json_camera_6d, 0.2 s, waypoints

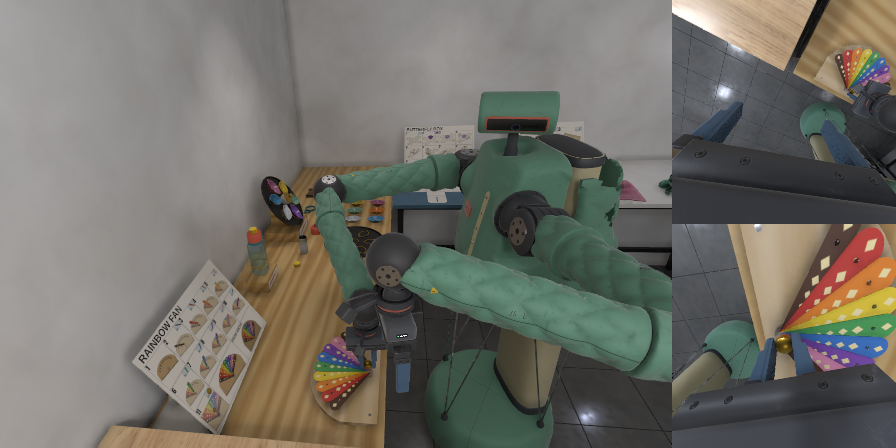R 90 393 1110, 7 88 48, -100 5 6, 23. L 105 240 706, 7 88 47, -9 -47 88, 110. Base. Camera 934, -7 -88 -47
{"right": {"position": [0.090, 0.393, 1.110], "rotation": [-0.029, 0.480, -0.877, -0.997, 0.049, 0.060], "gripper": 0.023}, "left": {"position": [0.105, 0.240, 0.706], "rotation": [-0.993, 0.106, -0.046, -0.091, -0.468, 0.879], "gripper": 0.110}, "base": [0.000, 0.000, 0.000]}

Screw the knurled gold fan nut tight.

{"right": {"position": [0.090, 0.393, 1.111], "rotation": [-0.040, 0.482, -0.876, -0.997, 0.044, 0.069], "gripper": 0.016}, "left": {"position": [0.105, 0.240, 0.706], "rotation": [-0.993, 0.106, -0.046, -0.091, -0.467, 0.880], "gripper": 0.110}, "base": [0.000, 0.000, 0.000]}
